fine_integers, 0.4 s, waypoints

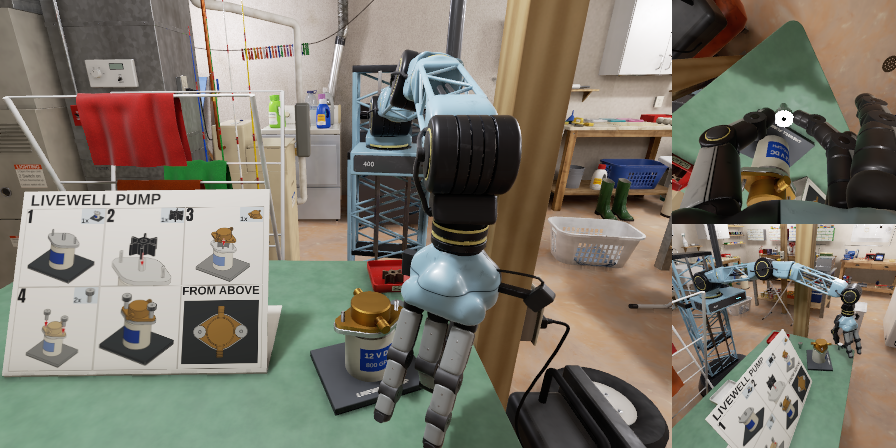R 998 133 967, 0 0 -100, 90 -44 0, 20, tips 0 -23 175, 30 100 174, 0 21 178, -30 100 175. Base. Camera 1400 73 1316, -92 -18 -36, -19 98 -1
99802,13340,96719,26682,16583,60,2050,0,-2324,17539,3034,10027,17419,0,2056,17764,-3035,10012,17507,0,0,0

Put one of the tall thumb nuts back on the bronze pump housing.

99858,13315,97141,26540,16820,29,587,0,-1634,17321,3034,9453,17672,0,824,17335,-3034,10765,17021,-21,2,0
